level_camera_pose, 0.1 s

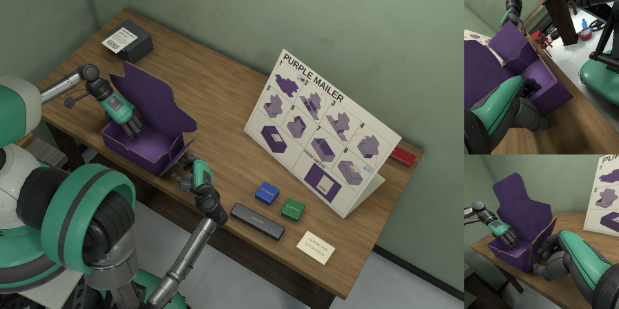R -157 1218 735, -72 57 39, 37 -17 91, 22, tips 15 28 124, 21 66 125, 4 65 125, -12 66 121, -28 68 109. L -345 1286 918, 2 100 -1, -80 2 60, 62, tips 15 -9 125, 21 -85 125, 4 -86 126, -13 -86 122, -27 -88 109. Base. Camera 2103, 0 84 54, 100 0 0
R461804434428557539537483591022t500500500i500500500m500500500r500500500l500500500 L414822479502600499420502560062t500500500i500500500m500500500r500500500l500500500 B500500500

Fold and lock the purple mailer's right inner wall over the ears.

R457802435430562535524474594028t500496500i500504500m500503500r500503500l500503500 L414823479500600500420500560065i501499500m499495501
